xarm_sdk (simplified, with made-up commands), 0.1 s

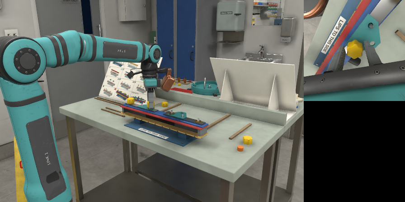R 540 -101 112, 0 0 -100, 83 56 0, 44. Base. Camera -461 -635 477, 85 44 -30, 46 -89 -3
arm.set_servo_cartesian([540.4, -100.7, 112.2, -179.9, 0.0, 124.1])
arm.set_gripper_position(338)
base.move(0.0, 0.0, 0.0)

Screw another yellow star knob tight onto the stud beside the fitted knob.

arm.set_servo_cartesian([540.0, -100.7, 112.1, -179.9, 0.0, 161.1])
base.move(-0.1, -0.1, 0.0)
